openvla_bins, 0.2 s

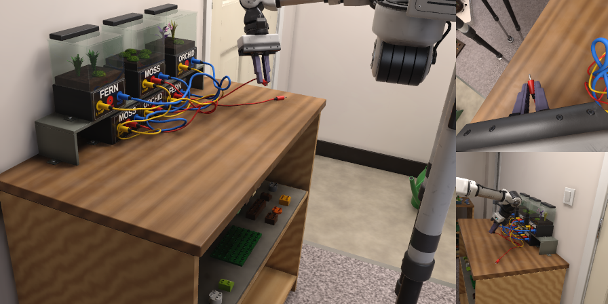R 99 -205 1369, 13 99 -4, -94 12 -31, 12. Camera 525, 5 -90 -44

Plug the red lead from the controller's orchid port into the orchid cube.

117 120 127 126 176 153 0
